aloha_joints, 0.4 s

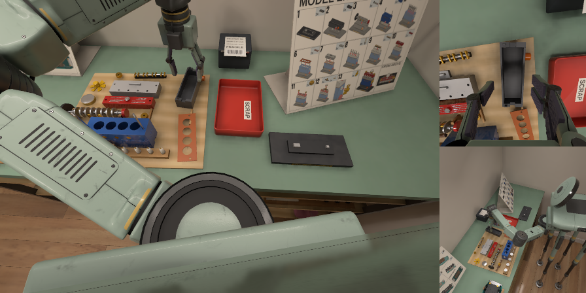R joints -59 113 81 103 66 93 -29, 698 24 87, 0 0 -100, -31 -95 0, 72. Torso joints 558. Base. Head -8 61. Camera 221 -9 449, 48 -7 -88, -15 -99 0
[-1.022, 1.965, 1.417, 1.797, 1.156, 1.620, -0.504, 0.60, 0.558, 0.000, 0.000, 0.000, -0.146, 1.068]

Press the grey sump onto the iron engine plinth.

[-1.022, 1.958, 1.425, 1.803, 1.164, 1.612, -0.506, 0.60, 0.558, 0.000, 0.000, 0.000, -0.146, 1.067]
